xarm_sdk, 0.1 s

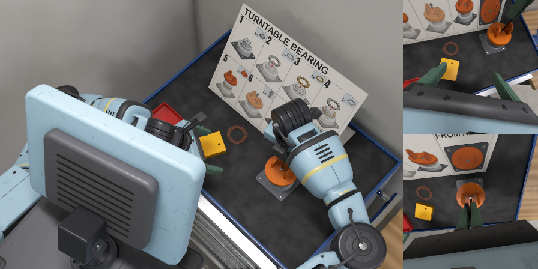R 490 -169 142, 0 -2 -100, -11 -99 2, 5. L 416 9 122, 44 -41 -80, -68 -74 0, 106. Base. Camera -36 -322 1332, 35 28 -89, 53 -85 -6
right.set_servo_cartesian([490.3, -168.6, 141.9, 178.7, -0.2, -6.6])
right.set_gripper_position(36)
left.set_servo_cartesian([415.9, 9.4, 122.1, 179.9, -36.7, -42.5])
left.set_gripper_position(822)
base.move(0.0, 0.0, 0.0)

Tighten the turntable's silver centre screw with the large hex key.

right.set_servo_cartesian([489.8, -166.4, 141.9, 178.7, -0.2, 22.9])
right.set_gripper_position(3)
left.set_servo_cartesian([416.0, 9.3, 121.8, 179.9, -36.6, -42.5])
